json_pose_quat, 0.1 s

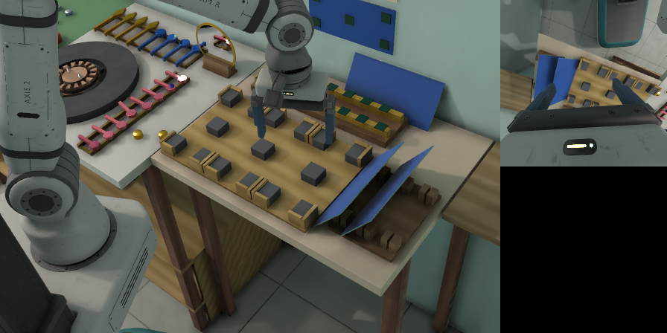R 243 -399 253, 0 0 -100, 0 100 0, 110. Base. Camera -509 -595 962, 66 25 -71, 25 -96 -11
{"arm": {"position": [0.243, -0.399, 0.253], "rotation": [0.001, 0.000, -1.000, 0.000], "gripper": 0.110}, "base": [0.000, 0.000, 0.000]}

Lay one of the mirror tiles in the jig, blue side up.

{"arm": {"position": [0.242, -0.399, 0.253], "rotation": [0.000, 0.000, -1.000, 0.000]}, "base": [0.001, -0.001, 0.025]}
